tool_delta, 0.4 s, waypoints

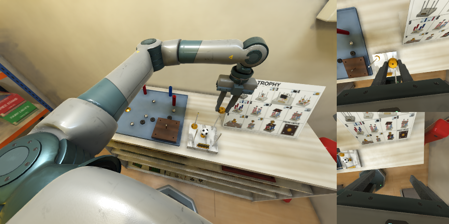R 548 249 166, 0 100 0, 88 0 -47, 128. L 259 399 368, 0 100 0, 98 0 -22, 37. Head 28 49. Camera 604, 0 75 66, 100 0 0

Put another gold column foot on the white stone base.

R500500500500500500500 L488499595500500500490
